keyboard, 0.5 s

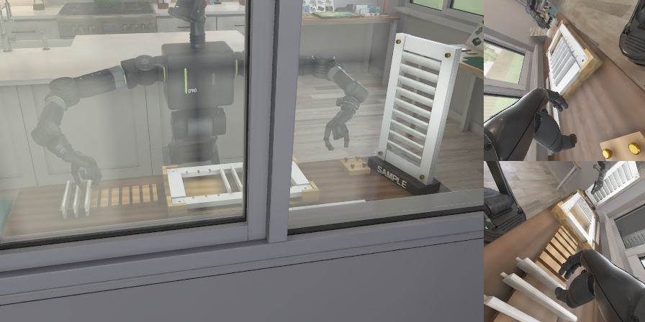R -527 798 1402, 5 98 -20, 98 0 22, 23, tips 15 28 124, 24 65 126, 6 65 125, -10 41 66, -22 39 60. L 383 746 1639, 16 91 -39, 92 0 39, 53, tips 15 -13 124, 24 -81 126, 6 -81 125, -10 -40 66, -22 -39 59. Base. Camera 1653, 1 45 89, 100 -1 0

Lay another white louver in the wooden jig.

R> f22 x10 thumb 0 5 0 index 0 -6 0 middle 1 -4 0
